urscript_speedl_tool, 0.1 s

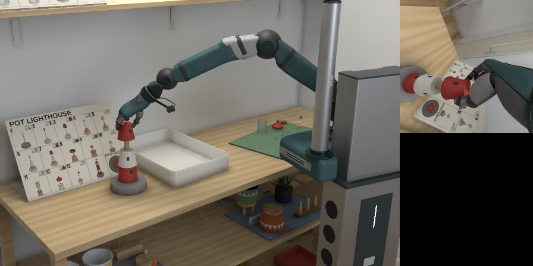R -263 585 1722, -33 83 46, -82 -1 -57, 29, tips 15 16 125, 15 76 126, 7 43 69. Base. Camera 833, 0 33 94, 100 0 0

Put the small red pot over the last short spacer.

speedl(in_tool([0.000, -0.002, 0.008, 0.00, 0.00, 0.00]), a=5)
rq_move(216)
set_thumb([0.000, 0.000, 0.000])
set_index([0.000, 0.000, 0.000])
set_middle([0.000, 0.000, 0.000])
set_base([0.000, 0.000, 0.00])
